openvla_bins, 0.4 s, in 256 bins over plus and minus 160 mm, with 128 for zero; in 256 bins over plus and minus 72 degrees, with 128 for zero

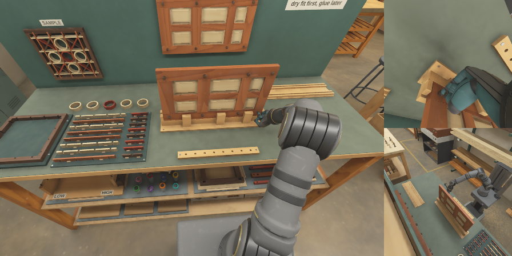R 313 -66 824, -9 -56 83, -32 80 50, 0, tips 17 37 67, 15 40 104, 5 37 62. Base. Head -5 48. Camera 1493, 0 -67 -74

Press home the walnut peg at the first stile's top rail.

129 133 125 128 128 128 0 128 128 128 128 128 128 128 128 128 128 128 128 128 128
